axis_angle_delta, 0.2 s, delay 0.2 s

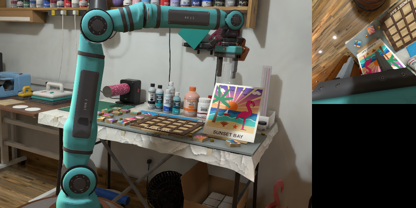R 622 -228 318, 0 0 -100, -2 100 0, 65. Camera -438 -1140 440, 59 78 -19, 80 -60 5

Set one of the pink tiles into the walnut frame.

position: -1.5 1.6 -6.2; rotation: -0.01 -0.01 1.00 29.9; gripper: 5.8
